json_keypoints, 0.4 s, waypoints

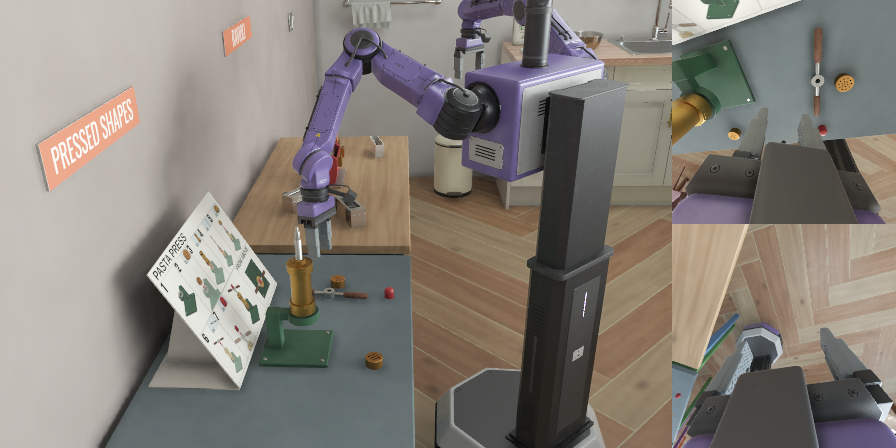R 623 -387 377, 0 0 -100, 0 -100 0, 94. L 186 576 170, -11 4 -99, 40 -91 -8, 43. Base. Camera -981 1351 873, 74 -53 -42, -59 -80 -4
{"right": {"points": [622.5, -387.4, 497.2, 622.6, -330.3, 377.2, 622.6, -444.3, 377.2]}, "left": {"points": [198.8, 571.3, 289.4, 198.5, 547.5, 167.7, 173.4, 604.9, 172.7]}, "base": [0.0, 0.0, 0.000]}

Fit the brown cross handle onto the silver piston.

{"right": {"points": [622.4, -387.4, 497.2, 622.5, -330.3, 377.3, 622.5, -444.3, 377.2]}, "left": {"points": [225.3, 528.4, 168.4, 246.7, 505.3, 48.4, 204.7, 552.0, 48.3]}}
